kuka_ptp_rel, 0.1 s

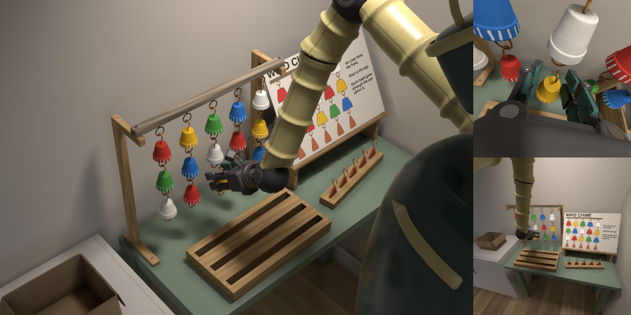R joints 113 -1 21 110 14 53 -24, 795 -7 202, 81 12 -57, 15 -99 0, 44. Torso joints 826. Camera -308 685 1403, 63 -42 -66, -55 -83 1

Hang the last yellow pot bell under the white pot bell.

PTP_REL {A1 -0.04, A2 -0.07, A3 -0.05, A4 -0.61, A5 0.09, A6 -0.54, A7 -0.10}
GRIP(36.2)
